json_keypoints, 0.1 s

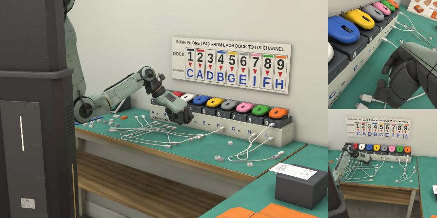R 473 -375 41, 36 -10 -93, -37 -93 -4, 6, tips 22 38 129, 24 74 131, 8 53 89, -13 48 79. Base. Camera -1298 -672 552, 95 20 -24, 21 -98 0
{"arm": {"points": [429.8, -363.0, 152.0, 477.3, -363.3, 41.1, 467.7, -387.4, 40.0], "thumb": [22.1, 38.4, 129.2], "index": [23.6, 74.3, 130.9], "middle": [7.6, 52.6, 89.0], "ring": [-13.5, 48.4, 79.4]}, "base": [0.0, 0.0, 0.000]}

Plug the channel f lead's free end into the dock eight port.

{"arm": {"points": [435.2, -335.0, 150.2, 482.4, -330.7, 39.2, 473.9, -355.3, 37.7], "thumb": [22.2, 38.5, 129.2], "index": [23.5, 74.1, 130.9], "middle": [7.9, 52.4, 89.4], "ring": [-13.5, 48.7, 79.7]}}
